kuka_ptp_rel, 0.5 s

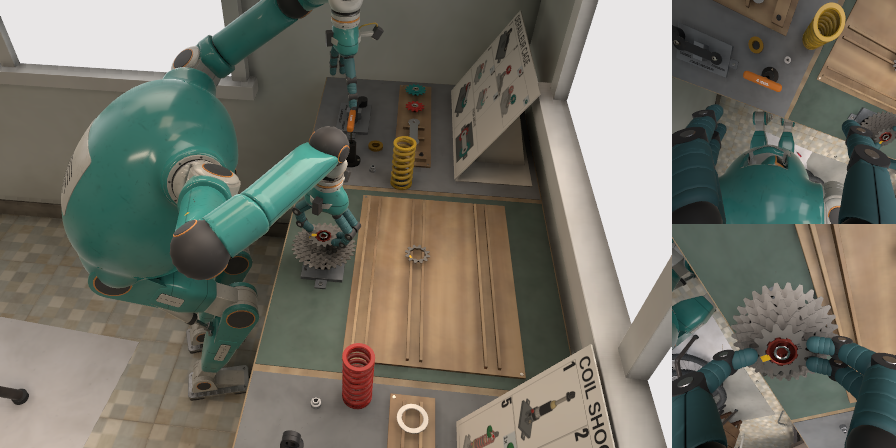R joints 98 126 -41 131 -53 95 -100, 325 -353 85, -5 3 -100, 76 -64 -5, 48, tips 0 -35 133, 12 30 131, -12 30 131. L joints 157 33 -66 71 -62 115 -8, 438 -53 251, 0 0 -100, 0 -100 0, 126, tips 0 75 145, 12 -74 147, -12 -74 147. Torso joints 260. Base. Camera 162 -1197 958, 16 70 -70, 98 -22 0

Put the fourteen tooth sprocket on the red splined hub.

R: PTP_REL {A1 -0.04, A2 0.00, A3 -0.05, A4 -0.01, A5 -0.06, A6 -0.06, A7 -0.05}
R: GRIP(51.2)
R: SET_thumb({thumb_x 0.0, thumb_y -4.7, thumb_z 3.4})
R: SET_index({index_x 0.0, index_y 8.0, index_z 6.0})
R: SET_middle({middle_x 0.0, middle_y 8.1, middle_z 5.8})
